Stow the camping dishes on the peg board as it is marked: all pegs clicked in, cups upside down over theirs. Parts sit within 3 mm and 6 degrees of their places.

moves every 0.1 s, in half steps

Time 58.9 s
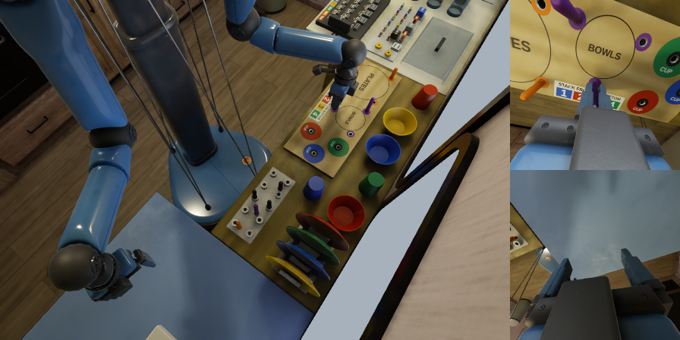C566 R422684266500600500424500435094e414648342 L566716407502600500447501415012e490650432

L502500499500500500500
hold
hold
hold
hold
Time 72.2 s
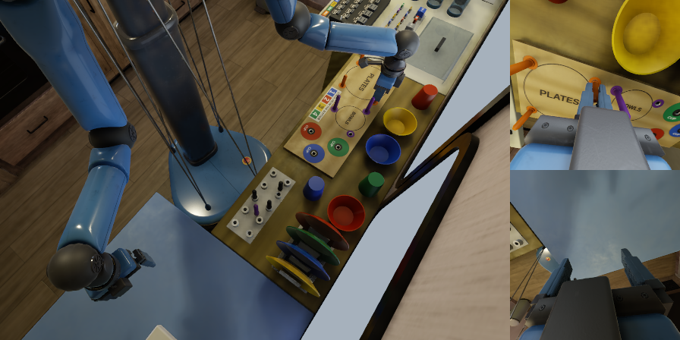C566 R422684266500600500424500435094e414648342 L602715413502600500451501413012e524645426

L482554503
L482550503
L484546502
L492528502
L498508501
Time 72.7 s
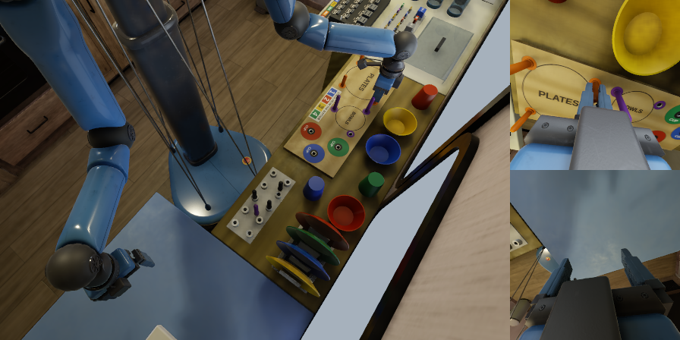C566 R421684266500600500424500435094e414648342 L602716413502600500451501413012e524645426

L499504498
hold
hold
L498502501
L498502501500500500522
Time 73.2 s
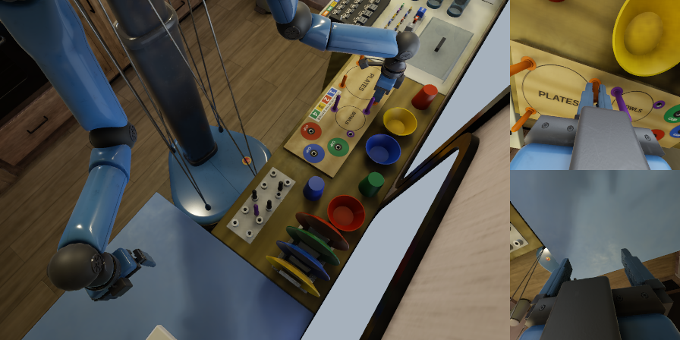C566 R422684266500600500424500435094e414648342 L603717413501600500451500413012e525645426

hold
hold
hold
hold
hold
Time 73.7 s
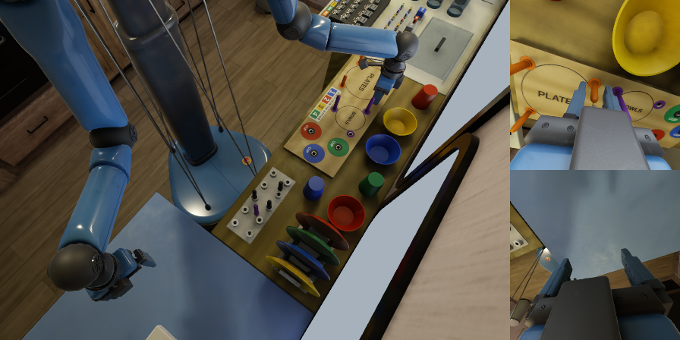C566 R422684266500600500424500435094e414648342 L602717413500600500451500413034e525645426

L500496500
L500478500
L500454500
L499426498
L497406497
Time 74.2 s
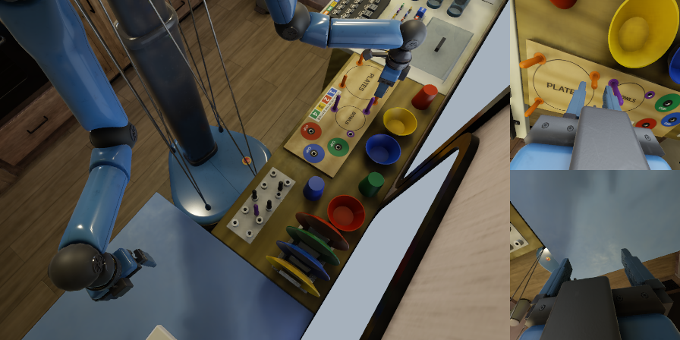C566 R422684266500600500424500435094e414648342 L602704412500600500451500413034e523645426

L481404484498502501500
L462418467499504502500
L441452447501506502500
L424486433500508500500
L416506427500510500500
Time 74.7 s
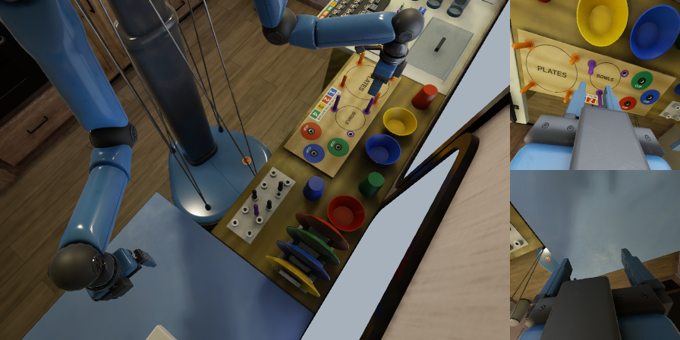C566 R422684266500600500424500435094e414648342 L588690400501600500446500416034e515647425

L418514426501510502500
L419516428501510502500
L419518428498510501500
L421518428498510501500
L419516428498510501500
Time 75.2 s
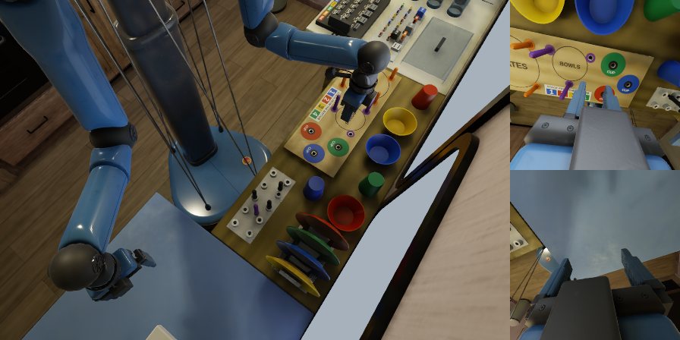C566 R422684266500600500424500435094e414648342 L566694380501600500438500421034e502649425

L418516426498508501500
L418516426501508502500
L418516426501510502500
L421516428498510501500
L421518428498510501500
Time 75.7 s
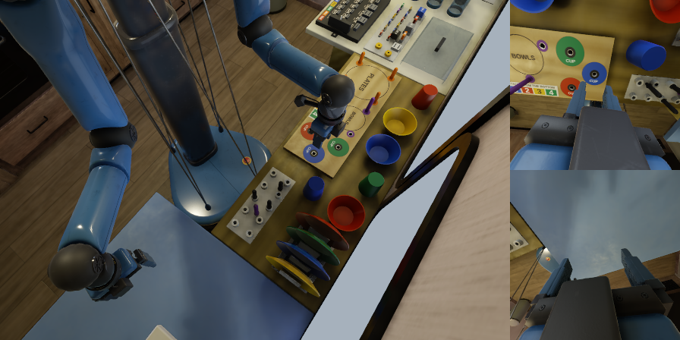C566 R422684266500600500424500435094e414648342 L543699360501600500432501427034e498650425

L418516426498510501500
L418516426499510502500
L420516426499508502500
L421516428498508501500
L426514433498508501500
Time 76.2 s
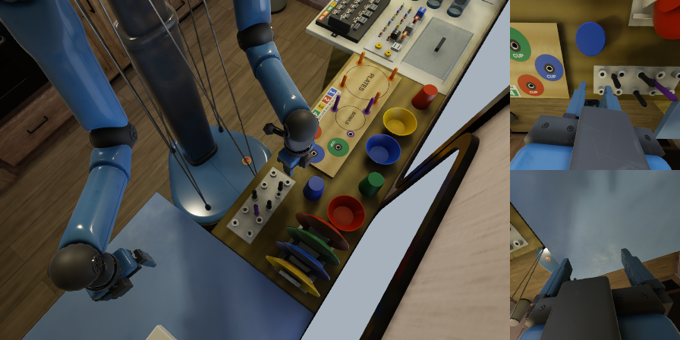C566 R422684266500600500424500435094e414648342 L521703340501600500426500433034e498649418

L442510445501508502500
L459508461501506502500
L478504481498502501500
hold
L500500500
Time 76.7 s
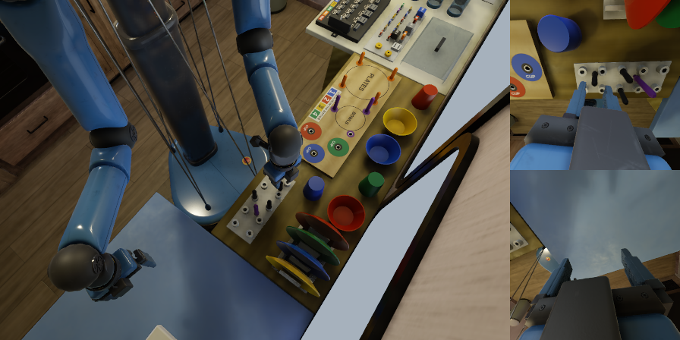C566 R422684266500600500424500435094e414648342 L514704333500600500424500436034e498648411

L500500500
hold
hold
L502514499
L502530499
L502540499
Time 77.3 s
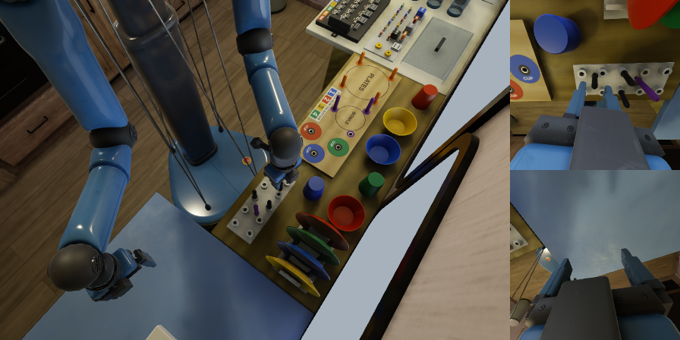C566 R422684266500600500424500435094e414648342 L514708333500600500424500436034e498648411

L500542500
L500536500
L500526500
L500512500
hold
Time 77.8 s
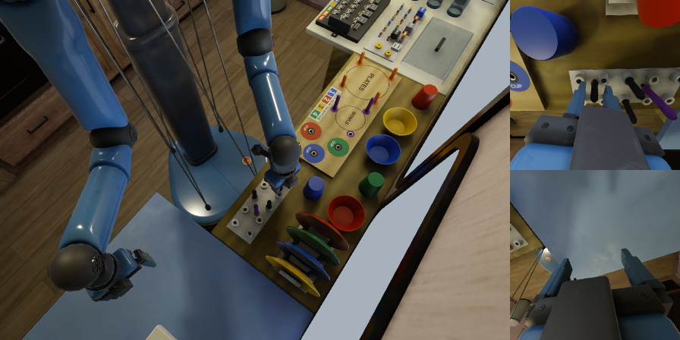C566 R422684266500600500424500435094e414648342 L514716333500600500424500436034e498648411

hold
L501500502
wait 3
L500500500500500500466
hold
hold
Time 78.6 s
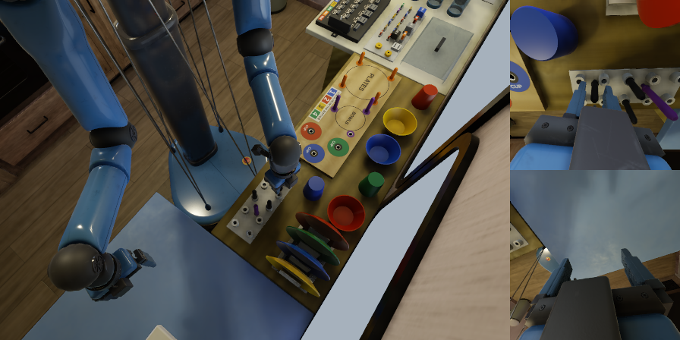C566 R422684266500600500424500435094e414648342 L514716333500600500424500436031e498648411

hold
hold
hold
hold
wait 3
L498482501
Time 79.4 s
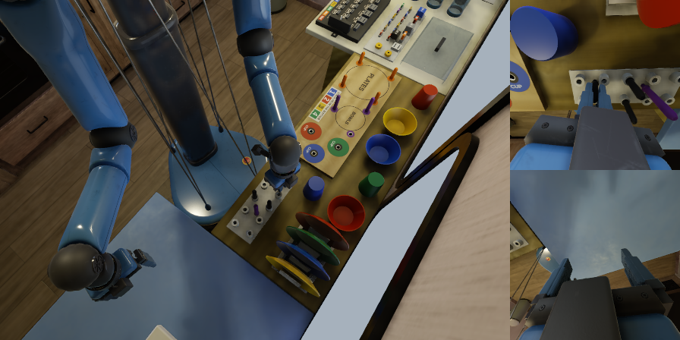C566 R422684266500600500424500435094e414648342 L514716333500600500424500436012e498648411

L502466501
L520464513500498500500
L541470529500496500500
L561480544500494500500
L576490554500492500500
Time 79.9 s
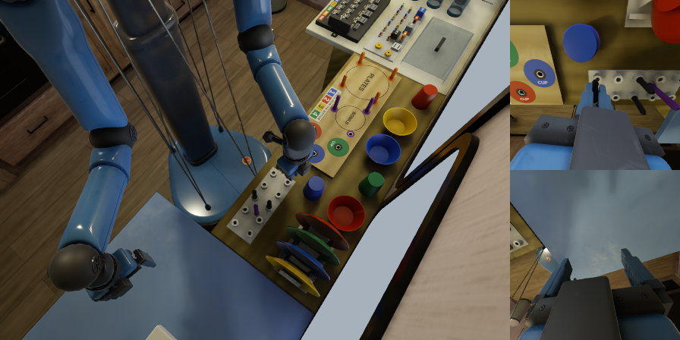C566 R422684265500600500424500435094e414648342 L522708339500600499425499433012e499649415

L584494558500490500500
L586496560502490499500
L586496560501492498500
L584496558501492498500
L584496558502490499500
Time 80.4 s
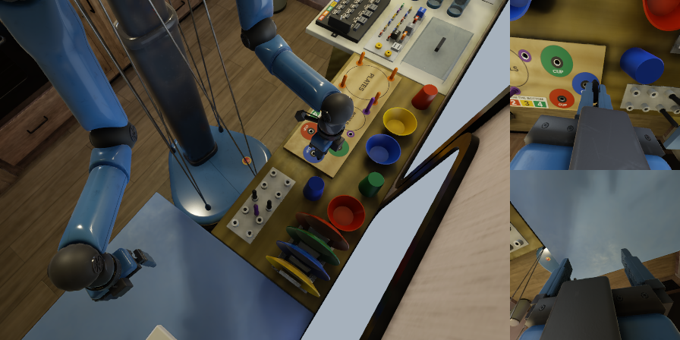C566 R422684266500600500424500435094e414648342 L548707357500600500432499426012e501649421

L583496557500490500500
L578496554499492498500
L566500547501494498500
L541512529501496498500
L518522512
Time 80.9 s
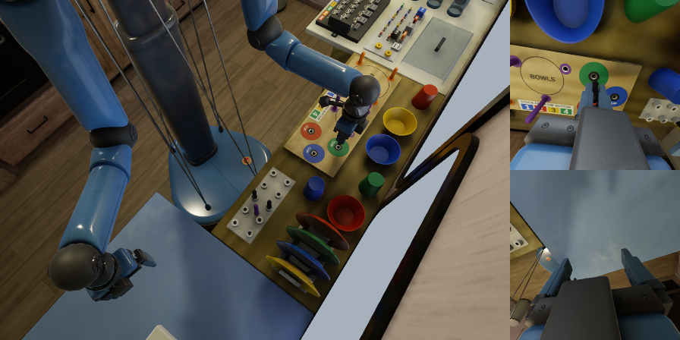C566 R422684266500600500424500435094e414648342 L565708368500600500437500422012e504649422

L505516503
hold
hold
hold
hold
L498508501
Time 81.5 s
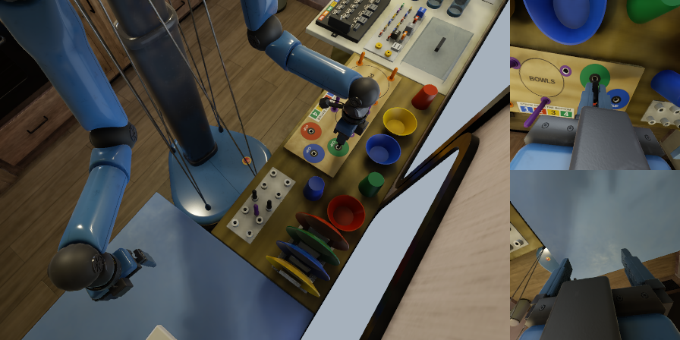C566 R422684266500600500424500435094e414648342 L565710368501600500437500423012e505649421

L498514501
L498518501
L500518500
L499518502
L497518503
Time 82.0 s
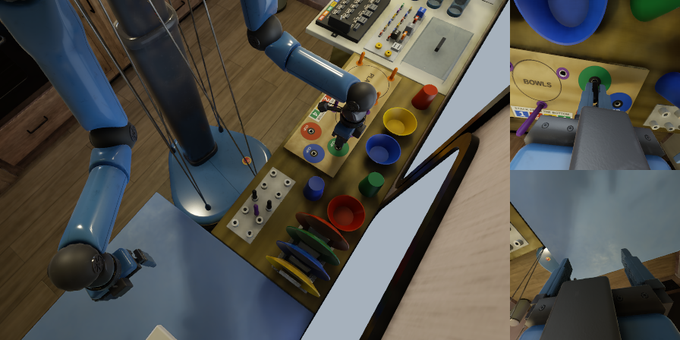C566 R422684266500600500424500435094e414648342 L565715368501600499437500423012e505649421

L495524505
L493532506
L490540509
L489544511
L489546511
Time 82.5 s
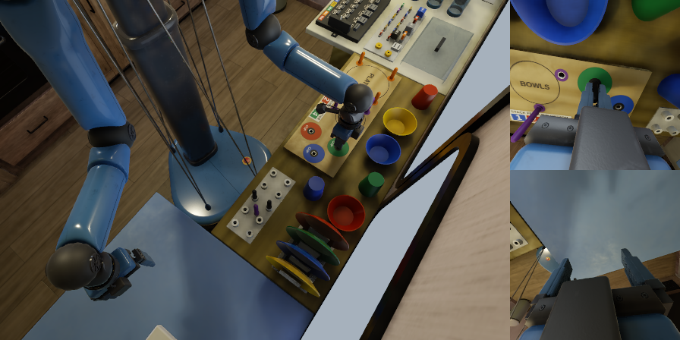C566 R421684266500600500424500435094e414648342 L565717369503600498437500423012e504649422

L490544511
L493526506
L498508501
L499504498
hold
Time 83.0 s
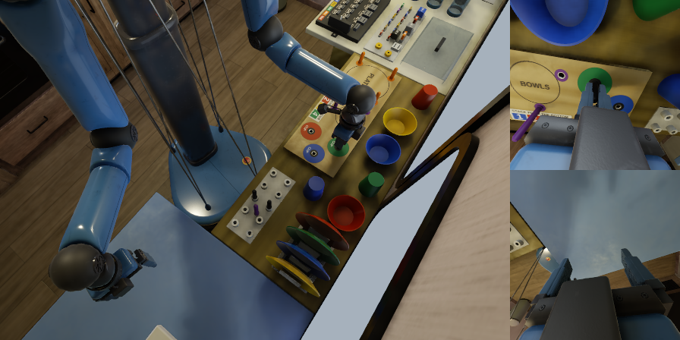C566 R422684266500600500424500435094e414648342 L565717368500600500437500422012e505649421

hold
hold
L498504501501498502522
hold
hold
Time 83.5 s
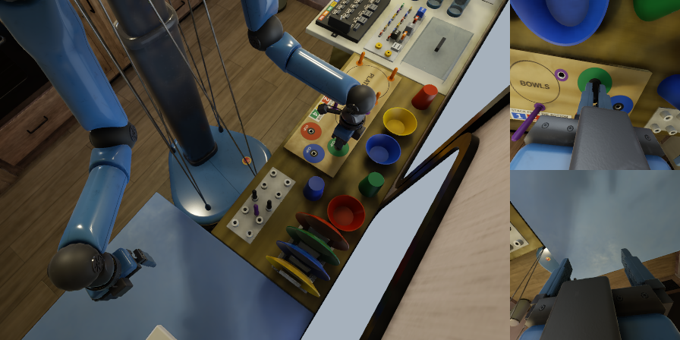C566 R422684266500600500424500435094e414648342 L565717368500600500437500422012e505649421

hold
hold
hold
L500496500
L500476500
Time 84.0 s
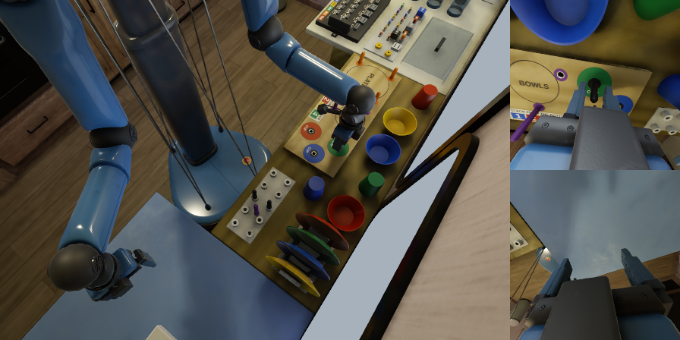C566 R422684266500600500424500435094e414648342 L564716368500600500437500422034e505649421

L500452500
L495426497
L487410491500498500500
L466418472500494500500
L442438451500488500500
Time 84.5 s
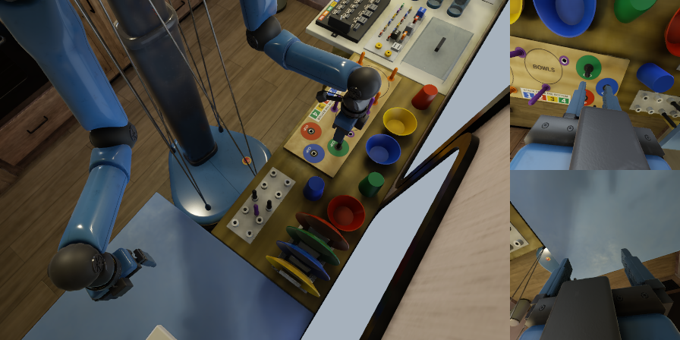C566 R422684266500600500424500435094e414648342 L561698365500600500439500421034e504649421

L424470439500484500500
L416496433501482502500
L414508434501482502500
L414510432498482501500
L414510432498482501500
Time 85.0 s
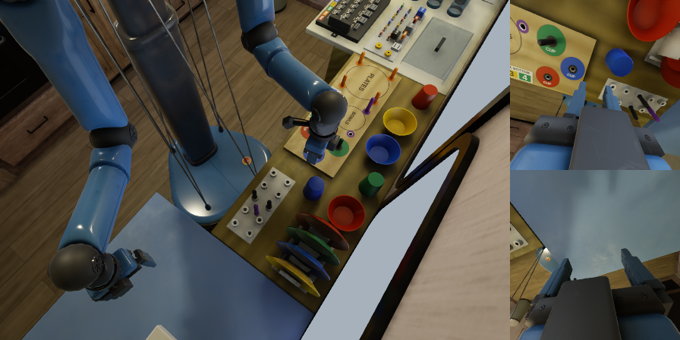C566 R422684266500600500424500435094e414648342 L536695346501600500455500411034e501649417

L414510432501482502500
L413508430501482502500
L413508430498482501500
L413510430498484501500
L414510432498484501500
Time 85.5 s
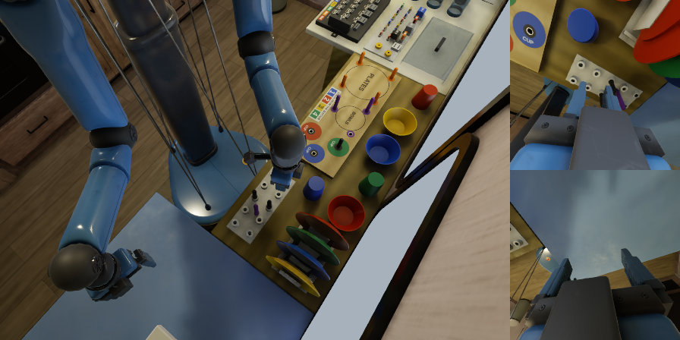C566 R422684266500600500424500435094e414648342 L512698327501600500470501405034e499647407

L416508433498482501500
L420508439499482502500
L437506450499488502500
L455504464500492500500
L476502481
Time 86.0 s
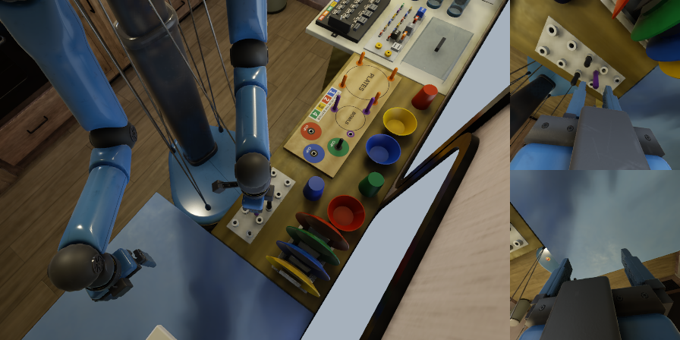C566 R422684265500600500424500435094e414648342 L495699313501600500482500402034e494642394

hold
hold
hold
hold
hold
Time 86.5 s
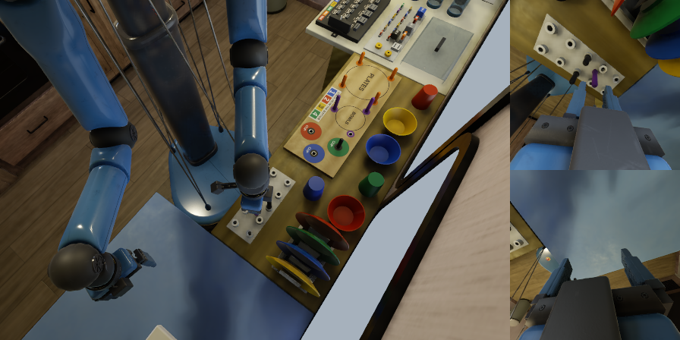C566 R422684266500600500424500435094e414648342 L495699313500600500482500402034e494642393

L500522500
L502544501
L502556501
L500560500
L500550500
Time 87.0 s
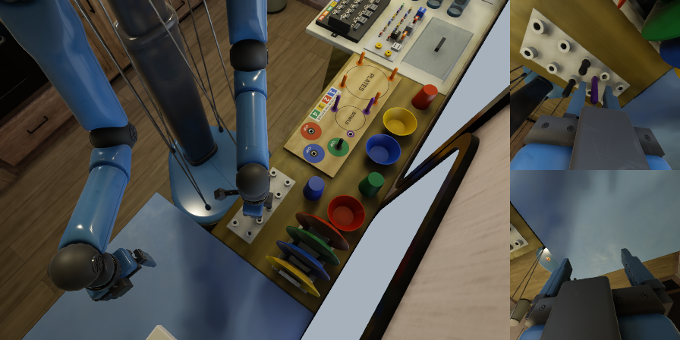C566 R422684266500600500424500435094e414648342 L495713313500600500482501402034e494641392

L500536500
L500520500
hold
hold
hold
hold
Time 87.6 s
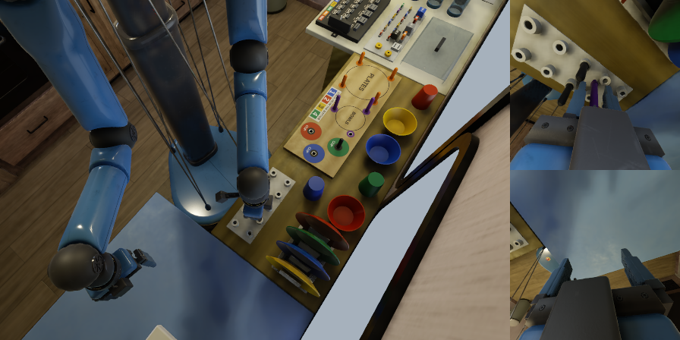C566 R422684266500600500424500435094e414648342 L495716313500600500482500402034e494641391

L501500502500498500466
hold
hold
hold
hold
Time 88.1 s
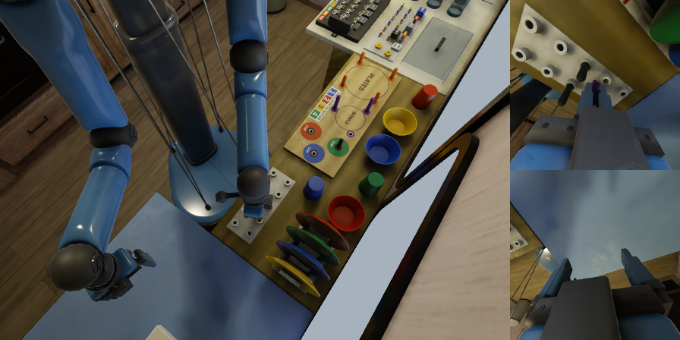C566 R422684266500600500424500435094e414648342 L495716313500600500483500402012e494641392

hold
hold
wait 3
L500482500
L500460500
L498438501
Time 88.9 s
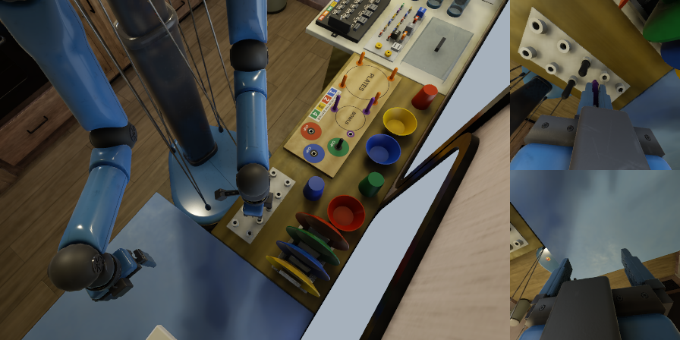C566 R422684265500600500424500435094e414648342 L495712313500600500482500402012e494641393

L501422502
L513410511500502500500
L529412525500506500500
L553442544502508501500
L574474559502510499500
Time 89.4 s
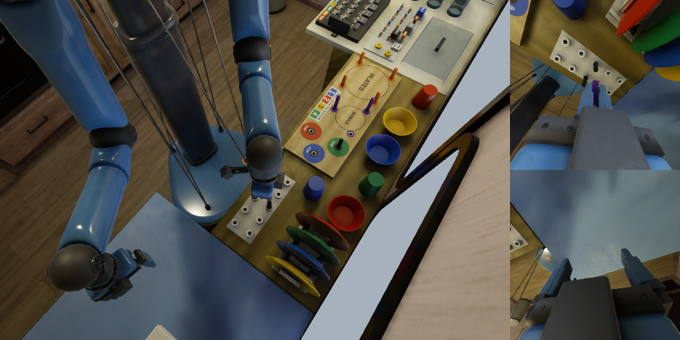C566 R422684265500600500424500435094e414648342 L504691320500600500478500402012e496644398

L584496569500514500500
L585506571500514500500
L582510569502512499500
L582510569501512498500
L584510569501514498500
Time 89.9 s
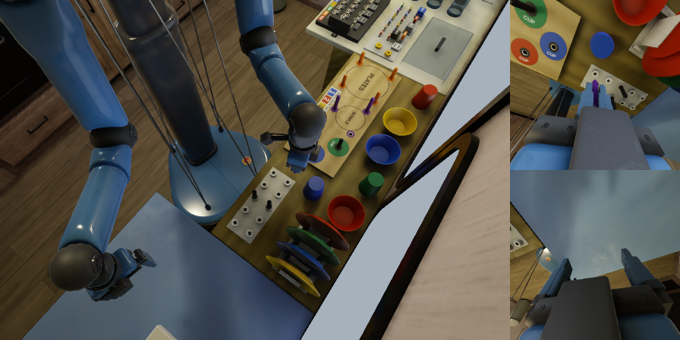C566 R422684266500600500424500435094e414648342 L527692340500600499466499406012e500648413

L584510569502514499500
L582508567500512500500
L582508567499512498500
L584510569501514498500
L584510569501514498500
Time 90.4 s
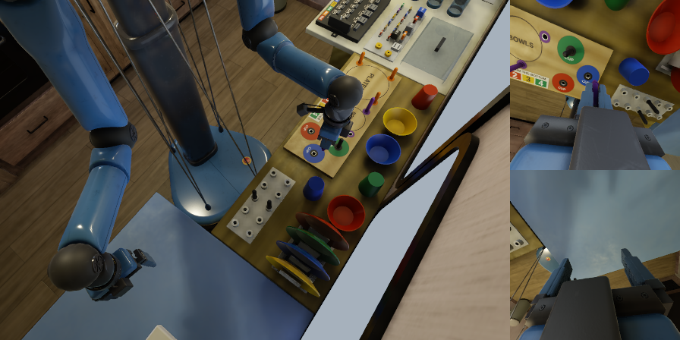C566 R422684266500600500424500435094e414648342 L550695359500600499454499411012e501649421

L584510567502512499500
L584510567502512499500
L584510567499514498500
L581516565499512498500
L566538553501510498500
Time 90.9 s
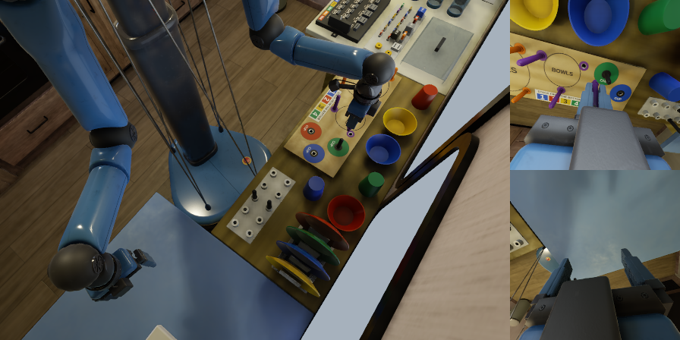C566 R422684266500600500424500435094e414648342 L570698375500600499444499417012e506649422

L547558537502508499500
L526556520
L510542506
L500522500
hold
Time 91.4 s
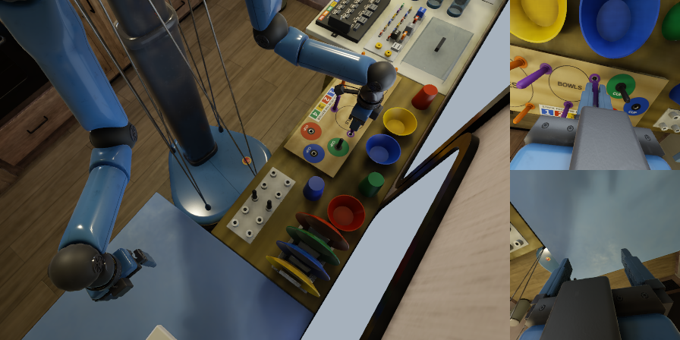C566 R422684265500600500424500435094e414648342 L577710381500600500442500419012e509648422

L498500501
L500500500
hold
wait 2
L500506500
L501512502
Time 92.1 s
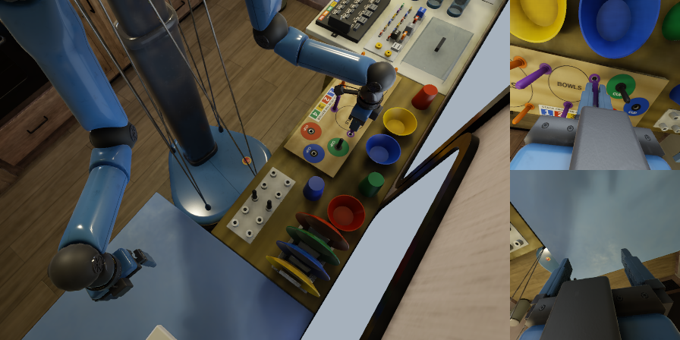C566 R422684266500600500424500435094e414648342 L577711380500600500442500419012e509648422

L501516502
L500516500
L498516501
L497518503
L495524505
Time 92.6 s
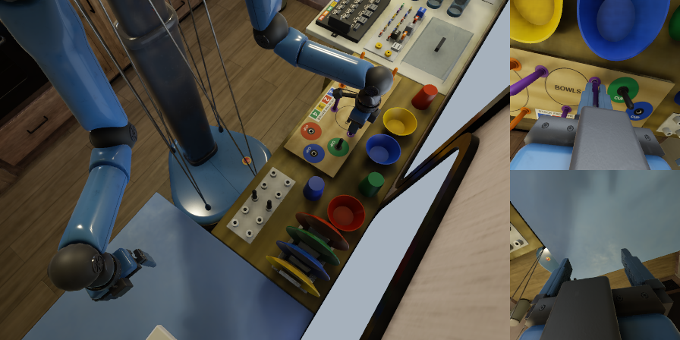C566 R422684266500600500424500435094e414648342 L577714381500600500442500419012e509648422

L493534506500500500500
L489540507
L488550509
L488546509
L488542509
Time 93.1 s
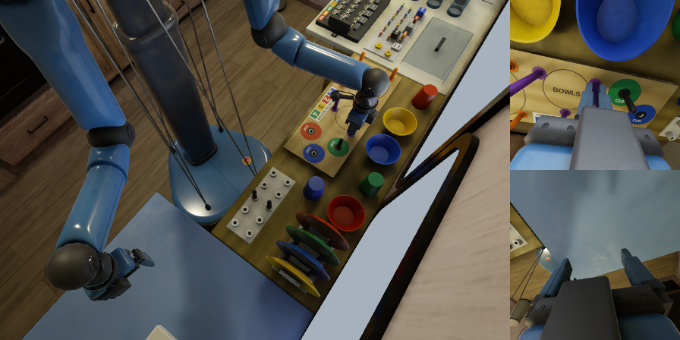C566 R421684266500600500424500435094e414648342 L577717381503600499442500419012e509648422

L495524505
L500508500
L500504500
L500502500
hold
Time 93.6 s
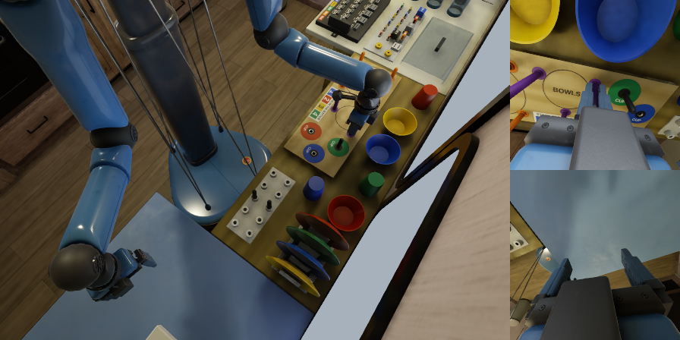C566 R422684266500600500424500435094e414648342 L577717381500600500442500419012e509648422

hold
L500502500500500500522
hold
hold
hold
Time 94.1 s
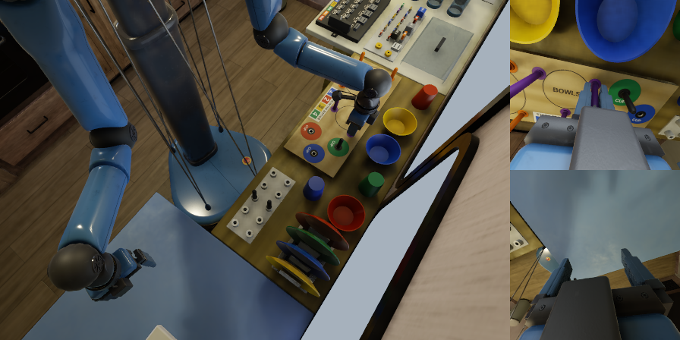C566 R422684266500600500424500435094e414648342 L577717381500600500442500419024e509648422

hold
hold
L500496500
L500478500
L500454500
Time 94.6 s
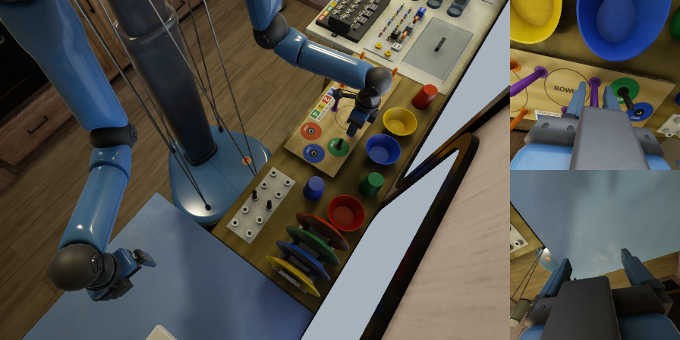C566 R422684266500600500424500435094e414648342 L577715381500600500442500419034e509648422

L500428500
L498408501
L498396499
L492398492
L470418471500504500500
